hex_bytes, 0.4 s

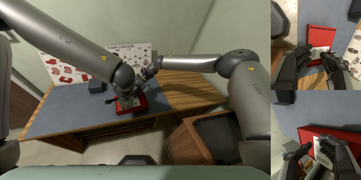R -32 514 428, -59 79 -18, 76 61 23, 19, tips 0 -19 145, 23 17 146, 0 18 146, -23 19 147. L -56 451 310, -6 93 37, -27 -37 89, 23, tips 0 21 145, 23 -19 146, 0 -20 146, -23 -18 147. Base. Head 0 48. Camera 612, 0 74 67, 100 0 0

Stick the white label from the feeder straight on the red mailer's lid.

8037FA805800800800C6880080080080080C809800800800800800800BDA90D70A8D55B17CDD1C800800800800800800800800800800800800800800800800800
